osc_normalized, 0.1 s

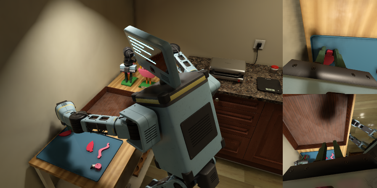R 518 -67 285, -10 15 -98, -84 -55 1, 22. L 648 386 19, 0 -1 -100, -96 -26 0, 27. Base. Camera -476 672 1010, 63 -54 -56, -67 -74 -3

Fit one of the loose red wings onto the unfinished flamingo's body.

[0.000, 0.000, 0.000, 0.000, 0.000, 0.000, 0.60, 0.000, 0.001, 0.003, 0.000, 0.000, 0.000, 1.00, 0.000, 0.000, 0.000]
